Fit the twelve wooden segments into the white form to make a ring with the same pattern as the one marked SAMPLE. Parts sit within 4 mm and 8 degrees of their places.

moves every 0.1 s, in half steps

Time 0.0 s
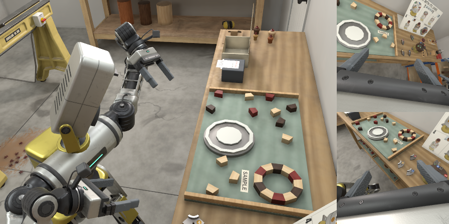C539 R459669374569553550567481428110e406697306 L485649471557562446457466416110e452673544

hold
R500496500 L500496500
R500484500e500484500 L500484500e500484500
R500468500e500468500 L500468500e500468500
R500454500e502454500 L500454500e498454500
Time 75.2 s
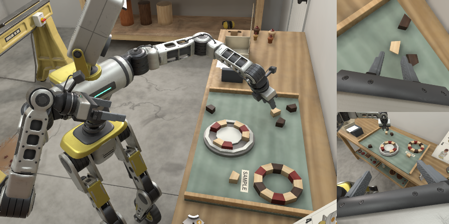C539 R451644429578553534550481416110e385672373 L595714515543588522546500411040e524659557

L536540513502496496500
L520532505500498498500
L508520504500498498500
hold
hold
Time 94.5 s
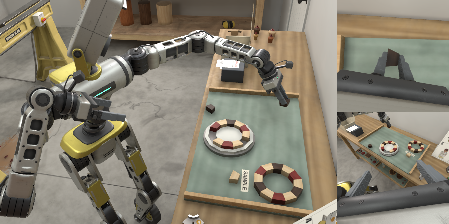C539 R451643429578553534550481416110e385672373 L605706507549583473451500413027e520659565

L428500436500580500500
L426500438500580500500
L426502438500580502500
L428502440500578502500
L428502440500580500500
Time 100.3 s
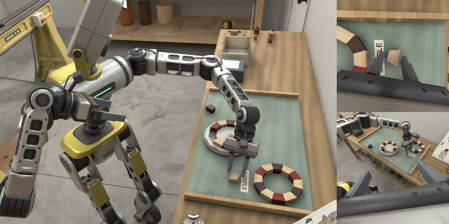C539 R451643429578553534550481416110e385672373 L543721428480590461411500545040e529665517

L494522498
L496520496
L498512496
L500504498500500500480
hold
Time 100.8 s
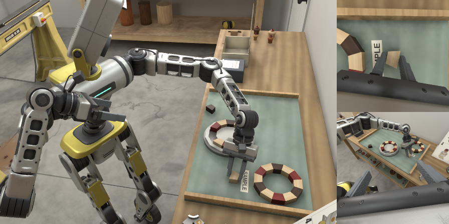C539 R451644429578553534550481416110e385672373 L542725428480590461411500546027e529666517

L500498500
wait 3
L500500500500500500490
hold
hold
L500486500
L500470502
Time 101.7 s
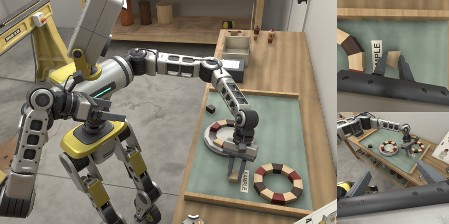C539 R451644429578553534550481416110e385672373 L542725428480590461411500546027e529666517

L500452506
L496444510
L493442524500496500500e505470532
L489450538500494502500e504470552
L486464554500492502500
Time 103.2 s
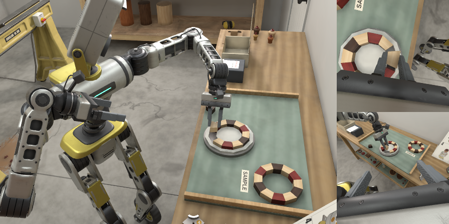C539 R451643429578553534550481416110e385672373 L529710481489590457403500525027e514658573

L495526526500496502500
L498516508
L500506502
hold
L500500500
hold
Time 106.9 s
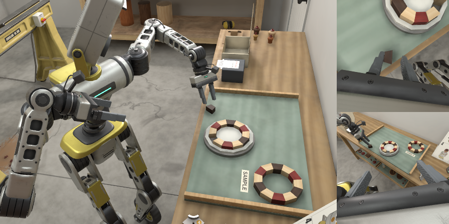C539 R451643429578553534550481416110e385672373 L530715528524590463415500447040e469657600

L507534522500472500500
L506532508500480500500
L506522500500490500500
L502510498
hold
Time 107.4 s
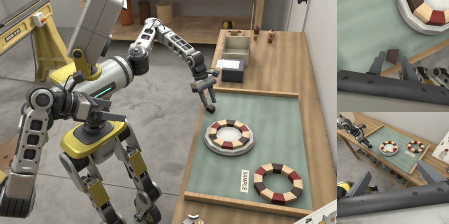C539 R451644429578553534550481416110e385672373 L531721529528590466422500437040e468656600

hold
hold
L504510498
L506518496
L506520496500502500500
L504518496e512506498
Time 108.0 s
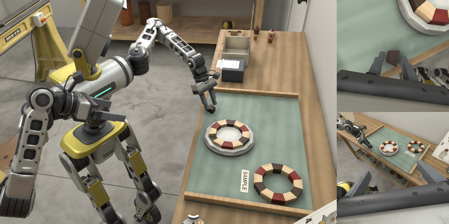C539 R451644429578553534550481416110e385672373 L532723529528590466422500437040e470656600

L502512498e504510500
L500504500500500500480e500504500
L500498500
hold
hold
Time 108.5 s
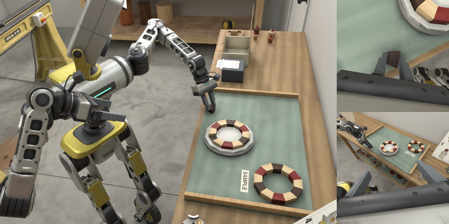C539 R451643429578553534550481416110e385672373 L532725529527590466422500438027e471657600

hold
hold
L500500500500500500490
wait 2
L500486500
L500470500
L500454496500502500500
L500444488
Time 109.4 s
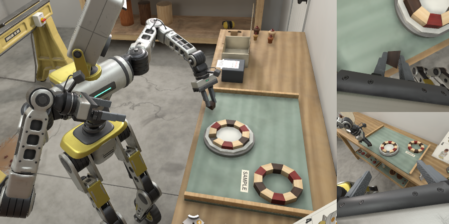C539 R451643429578553534550481416110e385672373 L532718528527590465421500438027e470656600

L497446476500506500500e510506498
L497454464500510500500
L496466446500514500500
L496476432500516500500
L495488420500518500500
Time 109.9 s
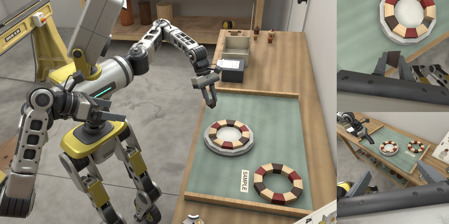C539 R451644429578553534550481416110e385672373 L531708515523590463415500447027e479657598

L495494410500518500500
L495498404500518500500
L493500400500518500500
L493504400498518500500
L493506402498518500500
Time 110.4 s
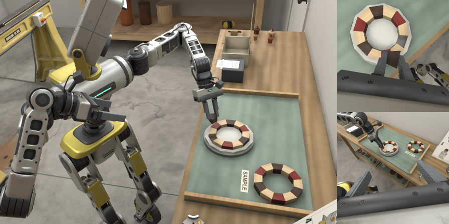C539 R451644429578553534550481416110e385672373 L529708489516590459407500462027e504657584

L493512414500516500500
L494518430500514500500
L497524456500510500500
L499522478
L500514492498502498500
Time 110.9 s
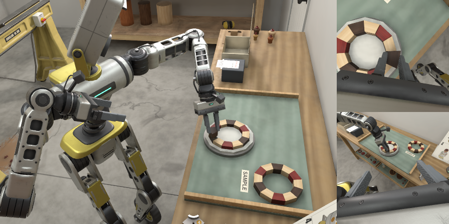C539 R451643429578553534550481416110e385672373 L528713476513590458404500471027e516659570

hold
hold
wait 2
L500504502
L500510502
L500516500
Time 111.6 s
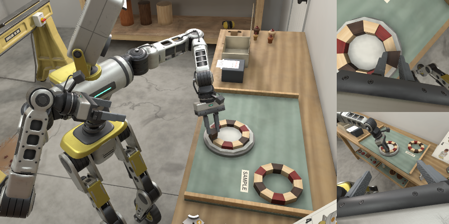C539 R451644429578553534550481416110e385672373 L528715476513590458404500471027e516660571

L502518500
L504518502
L506518502
L506518502
L502518500
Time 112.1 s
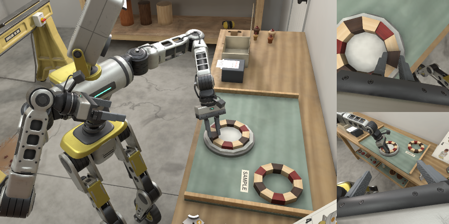C539 R451644429578553534550481416110e385672373 L530719476513590458404500471027e516660570

L500516500
L500514500
L500508500
hold
hold
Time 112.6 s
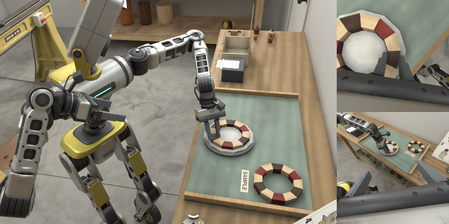C539 R451643429578553534550481416110e385672373 L530722476513590458404500471027e516661570

L500502500502500502513
hold
L500502500500500500500
hold
L500492502
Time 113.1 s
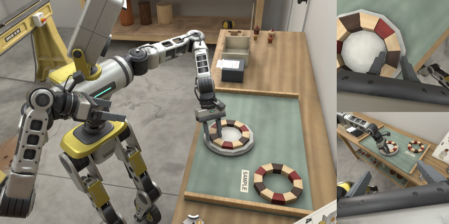C539 R451644429578553534550481416110e385672373 L529722476513590458404500471040e516661570

L498478506
L498460506
L500446506498496500500
L504432502494490498500
L510422496490484496500
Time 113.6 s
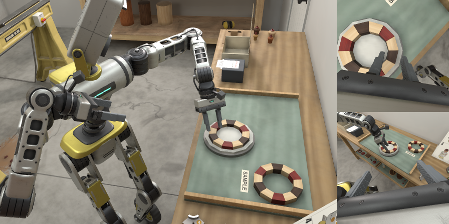C539 R451643429578553534550481416110e385672373 L530709477516588456406500466040e514659573

L516416485486480494500
L521410477484476493500
L527408471486474492500
Re500498500 L529408467486476492500e521482469
L525424471488482494500
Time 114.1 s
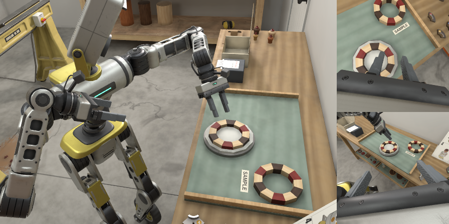C539 R451644429578553534550481416110e385672373 L536685470531581450415500447040e517656569

L517446479492488496500
L510472488496492498500
hold
L502498500500500498500
hold
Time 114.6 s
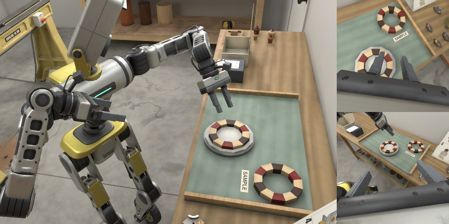C539 R451643429578553534550481416110e384672373 L538680468535579449418500443040e519654566

hold
hold
hold
hold
hold
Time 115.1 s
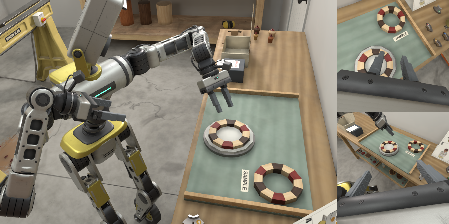C539 R451644429578553534550481416110e384672373 L538680468535579449417500444040e519654566

hold
hold
hold
hold
hold
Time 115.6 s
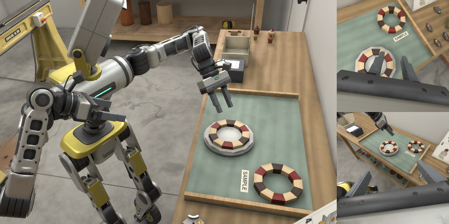C539 R451644429578553534550481416110e384672373 L538680468535579449417500444040e519654566

done
